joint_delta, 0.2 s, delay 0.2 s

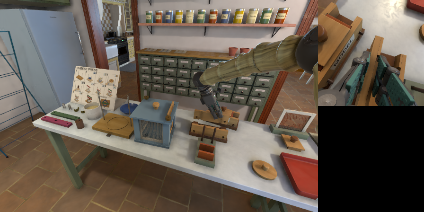R joints 126 13 29 78 121 83 139, 861 -249 119, -12 -51 -85, -98 22 0, 15. Torso joints 508. Base. Camera 141 10 581, 86 10 -51, 11 -99 0

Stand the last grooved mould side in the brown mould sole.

R498501501500501497500493 B500500500
